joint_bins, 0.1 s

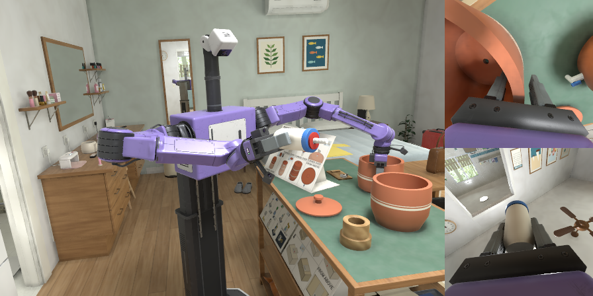R joints 116 62 62 126 -45 79 -90, 602 -220 444, 93 0 37, 0 100 0, 51. L joints 120 70 36 71 -47 -82 -144, 494 581 87, 1 0 -100, 34 -94 0, 46. Torso joints 821. Base. Camera 1015 -785 601, -74 63 -25, 66 75 -6

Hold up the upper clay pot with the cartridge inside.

128 128 128 128 128 128 128 111 128 128 128 128 128 128 128 17 128 128 128 128
